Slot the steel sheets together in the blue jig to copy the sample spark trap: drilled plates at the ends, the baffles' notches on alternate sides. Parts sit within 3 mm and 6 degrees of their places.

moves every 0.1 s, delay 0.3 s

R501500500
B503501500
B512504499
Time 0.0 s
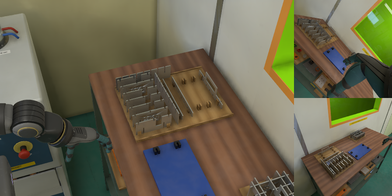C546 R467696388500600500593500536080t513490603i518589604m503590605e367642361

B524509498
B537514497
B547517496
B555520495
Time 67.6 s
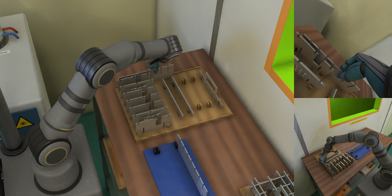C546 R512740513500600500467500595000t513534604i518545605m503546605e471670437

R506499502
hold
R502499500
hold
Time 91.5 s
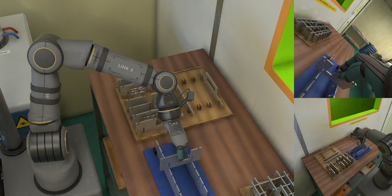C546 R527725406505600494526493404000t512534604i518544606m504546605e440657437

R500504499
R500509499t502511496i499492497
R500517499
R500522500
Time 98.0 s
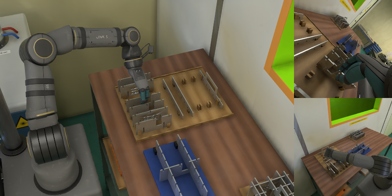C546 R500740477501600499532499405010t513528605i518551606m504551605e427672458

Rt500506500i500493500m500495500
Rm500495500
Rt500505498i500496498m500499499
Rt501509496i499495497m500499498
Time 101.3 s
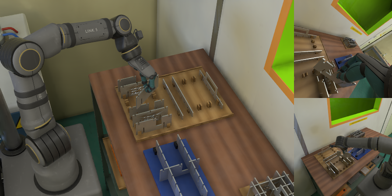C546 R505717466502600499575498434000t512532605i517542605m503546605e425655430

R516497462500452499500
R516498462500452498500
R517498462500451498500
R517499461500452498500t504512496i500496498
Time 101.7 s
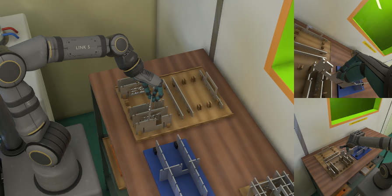C546 R509718455502600499598498481000t512532605i517542605m503546605e415655418

R517500461500452499500
R517501461500452499500
R517501461500451499500
R517501461501451499500
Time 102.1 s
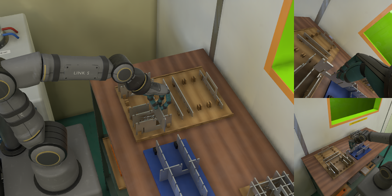C546 R513717445503600501597497526000t512532605i517542605m503546605e416654408

R517500461501451499500
R517500461501451498500
R517500463501452497500
R516500466501454497500
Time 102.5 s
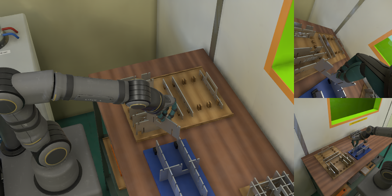C546 R517718434501600502572497570000t513532605i518542605m503546605e425653399

R515502470501458498500
R513504473501463499500
R510508477501469500500
R508511482501476500500
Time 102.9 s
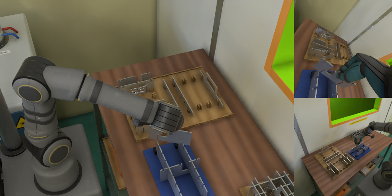C546 R522718423501600504529496596000t513532605i518542605m503546605e443652410

R505511487501483500500
hold
R501504496
hold
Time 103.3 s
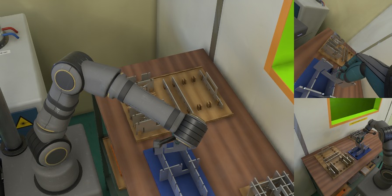C546 R526720415500600505494495600000t513532605i518542605m503546605e461658419

hold
hold
R501501501499498500500
R501502501499496499500
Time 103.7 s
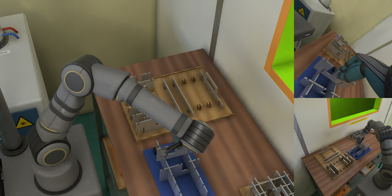C546 R526722413500600506486494599000t513532605i518542605m503546605e465660419

R501503501499496499500
R500503500499497499500
R500503500
R500504500
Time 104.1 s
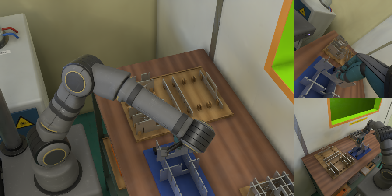C546 R526722413500600505484495599000t513532605i518542605m503546605e466660420

R500505500
R500505500t502513495
R500504500
hold
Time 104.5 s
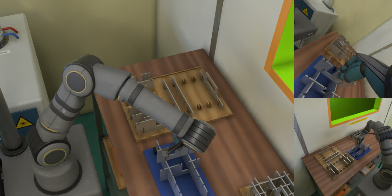C546 R526724414501600504482496598000t513532605i518542605m503546605e466660420

hold
hold
hold
R501504500
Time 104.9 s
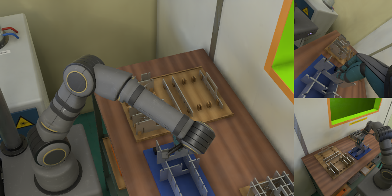C546 R526725414501600504481496598000t513533605i518543606m503546605e466661420

R501509500
R501516500
R500521499
R500525499
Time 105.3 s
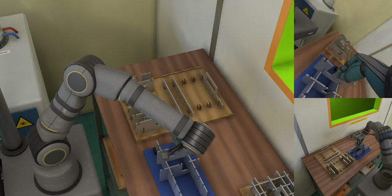C546 R526726414501600504481496598000t513533604i518543606m503546605e466661420

R500526499501500500500
R500523499
R500519500
R500512500
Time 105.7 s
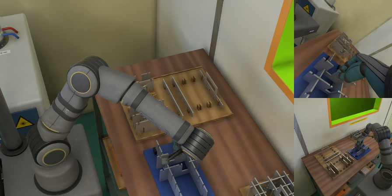C546 R527733414501600504481496598000t513533604i518543606m503546605e469662421

hold
hold
hold
hold
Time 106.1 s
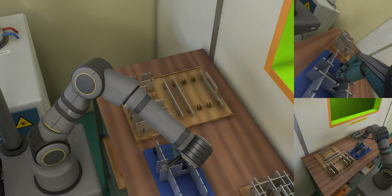C546 R526738414501600505481495598000t513533604i518543606m503546605e471663421

R500500500t502509497i499496498
Rt501503499i500499499m500499499
Rt500499500i500501500m500501500
Rt500499500i500502501m500502500
Rt500499500i500503501m500503500
Rt500498500i500504501m500503500
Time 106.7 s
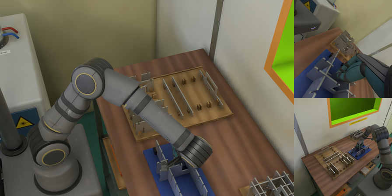C546 R526738414501600505481495598000t512532605i518543606m503546605e471663421

Rt500496500i500510501m500505500
Ri500510500m500502500
Rt501499500i500508500
hold
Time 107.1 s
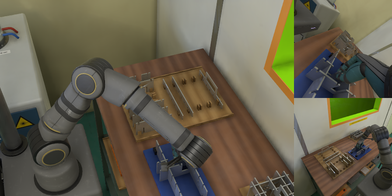C546 R526738414501600505481495598004t512530605i518545606m503549605e471663421

Ri500499498
Ri500498499
R501498500
R501491500
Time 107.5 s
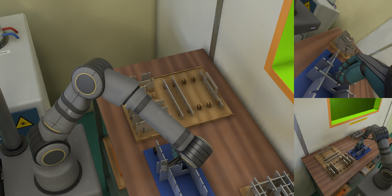C546 R526738414501600505481495598010t513528605i517552606m503551605e471663421

R500482501
R497473507500499501500
R492468517500498501500
R485472534499497500500
R478480550499496500500e462482503
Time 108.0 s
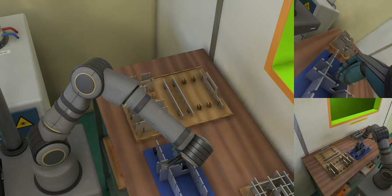C546 R527736414501600505481495598010t513528605i518551606m503551605e470663421

R473489561498495500500
R471495566498495501500
R470498567498495501500
R469499567499495501500
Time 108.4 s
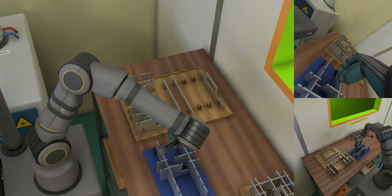C546 R523728422501600504479496598010t513528605i518551606m503551605e462658421

R469500568499495500500
R470501567499495500500
R472504562499495500500
R475508555499496500500
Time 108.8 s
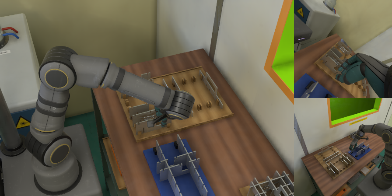C546 R513727444500600502473498596010t513528605i518551606m503551605e449654419

R481514541499497500500
R488518528
R494515515500499500500
hold
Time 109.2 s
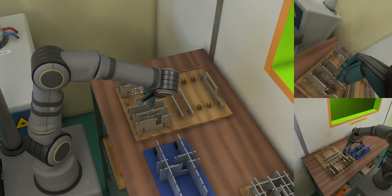C546 R505728461500600500469500595010t513528605i518551606m503551605e446653419

hold
hold
hold
R500504499
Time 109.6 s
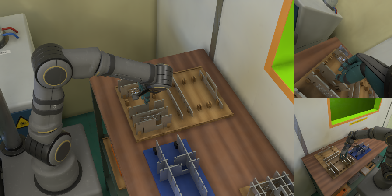C546 R502733469500600499468501595010t513528605i518551606m503551605e447654421

R501509499501500500500
R501514499
R501516499
R500516499
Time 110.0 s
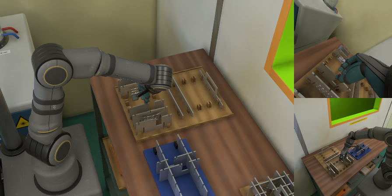C546 R502733469500600500467500595010t513528605i518551606m503551605e447654421

R500515499
hold
hold
hold
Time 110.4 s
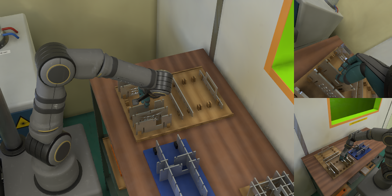C546 R502738469500600500467500595010t513528605i518551606m503551605e448654423

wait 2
Rt500506500i500494500m500495500
hold
Ri500494500m500495500
Rt500505499i500494499m500495500
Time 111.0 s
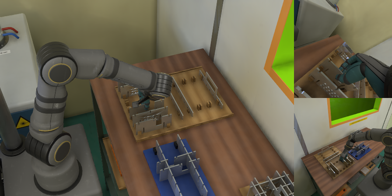C546 R502740468500600500467500595010t513528605i518551606m503551605e449655424

Rt500503499i500497499m500499500
Rt500507497i500496498m500499499
R501499500t501512496i499494497m500498498
R501498500t501513495i499493497
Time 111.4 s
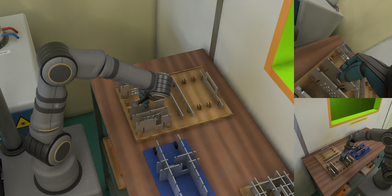C546 R502740468500600500467500595001t513533605i518546606m503546606e449655424

R501492500t501511496m501497498
R500486499
R500476499
R500468499
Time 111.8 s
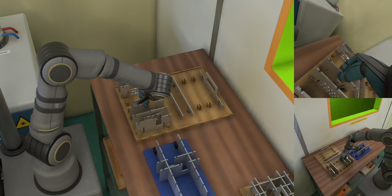C546 R502740469500600500467500595000t513534604i517545605m503546605e449655424

R501462500
R500461499
R500465500
R500473499
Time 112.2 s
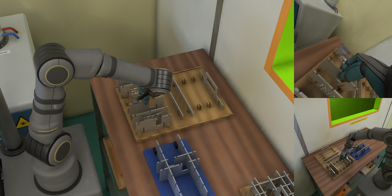C546 R502734469500600500467500595000t513534604i517545605m504546605e447654421

R501481500
hold
hold
hold
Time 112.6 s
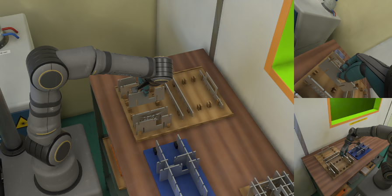C546 R502723469500600500467500595000t513534604i517545605m504546605e444653417

hold
hold
R503495493
R506491486
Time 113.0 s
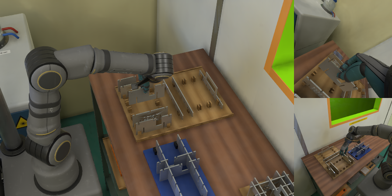C546 R502721469500600500467500595000t513534604i517545605m504546605e444653417

R511489474501500500500
R515490463
R520493451501500500500
R523496443501500500500
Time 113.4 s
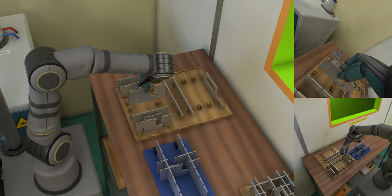C546 R503719466500600501467500595000t513534604i517545605m504546605e444652416

R525498438501500500500
R526499436501500500500e519505511
R526500435501500500500
R526501436
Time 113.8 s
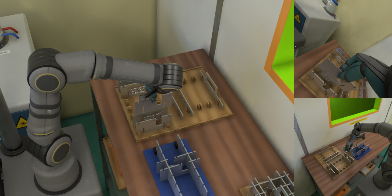C546 R509718452500600502467498595000t513534604i517545605m504546605e445653415

R524503440501500500500
R522506447
R517511458
R512514470
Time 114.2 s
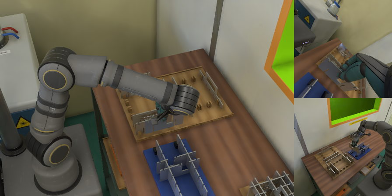C546 R516718433500600503467497594000t513534604i517545605m504546605e452654419

R507512482500500499500
hold
hold
hold
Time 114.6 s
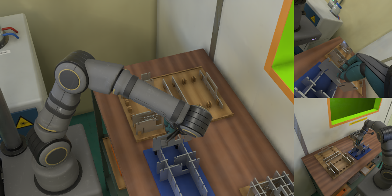C546 R522722419500600504468496595000t513534604i517545605m504546605e462659421

hold
hold
R500500501501501500500
R500501501
R500503501
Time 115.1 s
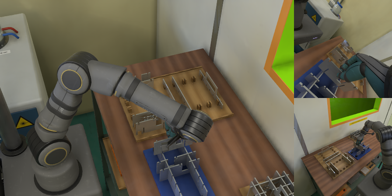C546 R522722419501600504468496595000t513534604i517545605m504546605e463659421

R501504500
R501505500
R501505500
R500505500
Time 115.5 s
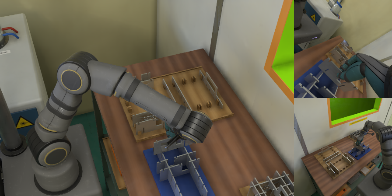C546 R522723419501600505468496595000t513534604i517545605m504546605e463659420

hold
R500502499
hold
Rt502510496m500496498
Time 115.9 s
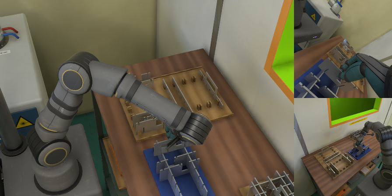C546 R522725419501600505468495595000t513534604i517545605m504546605e463659421

hold
hold
R500504500
R500509500
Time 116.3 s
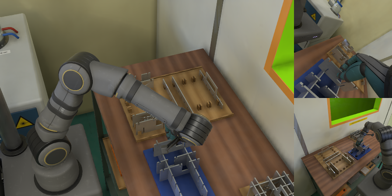C546 R522725419501600505468495595000t513534604i517545605m504546605e463659421

R500516500
R500522500e508505506
R500525500
R500526500
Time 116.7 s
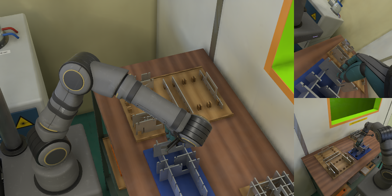C546 R522728419501600505468495595000t513534604i517545605m504546605e464660421

R501524500
R500519500
R500513500
hold
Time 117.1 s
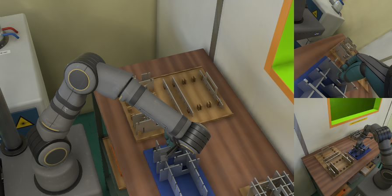C546 R522734419501600505468495595000t513534604i517545605m504546605e466661422

hold
hold
hold
Rt501505499i500496499m500498500
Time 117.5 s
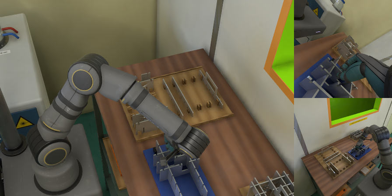C546 R522739419501600505468495595000t513533605i517545606m504546605e468662423

Rt501500500i500499500m500499500
Rt500499500i500501500m500501500
Rt500499500i500502500m500502500
Rt500498500i500503500m500503500
Rt500497500i500503500m500503500
Ri500503500
hold
Rt500498500i500502500m500501500
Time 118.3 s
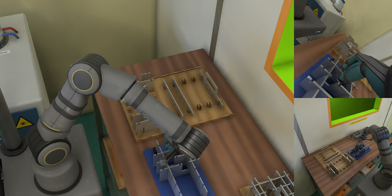C546 R522739419501600505468496595004t513531605i517548606m504549605e468662423

hold
R501495500
R501487500
R499477503
R496469510
R491468524
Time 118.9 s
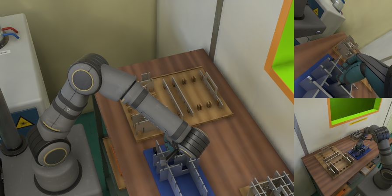C546 R522738419501600505468496595009t513528605i517551606m504550605e468662423

R485475541
R480484555499500500500
R477492563
R475496567
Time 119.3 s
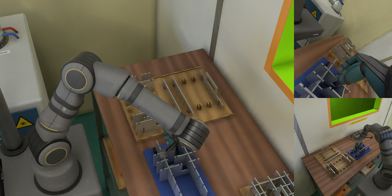C546 R521730423501600505468496595010t513528605i517551606m504550605e461658422

R475498567499500501500
R475499568
R475499568499499501500
R475500568
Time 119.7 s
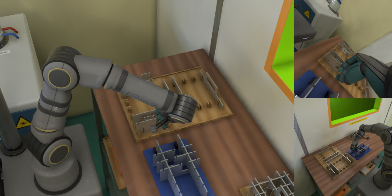C546 R515727439501600503468497595010t513528605i517551606m504550605e453655420

R475500568499500500500
R475500568
R474500569499500500500e495502516
R475502566e497503521
